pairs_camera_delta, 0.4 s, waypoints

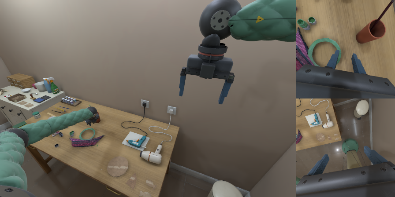R 169 -10 417, 0 85 53, 92 21 -33, 110. L -508 223 1183, -28 56 78, 70 -44 57, 40. Camera 917, 0 -85 -53

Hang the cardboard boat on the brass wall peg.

R: position x=+0 y=+0 z=+0 | L: position x=-1 y=+25 z=-10 rotation rx=-5.2 ry=+5.0 rz=-5.3
